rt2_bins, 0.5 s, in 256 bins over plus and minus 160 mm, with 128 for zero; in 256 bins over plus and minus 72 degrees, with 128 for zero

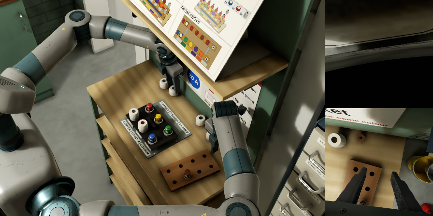R 627 -245 92, 9 0 -100, -5 -100 0, 56. L 720 151 52, 16 -1 -99, -5 -100 0, 48. Base. Camera 54 -696 1202, 37 52 -77, 81 -59 -1

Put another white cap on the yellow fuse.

0 128 128 128 128 128 128 143 128 128 119 128 128 128 160 128 128 128
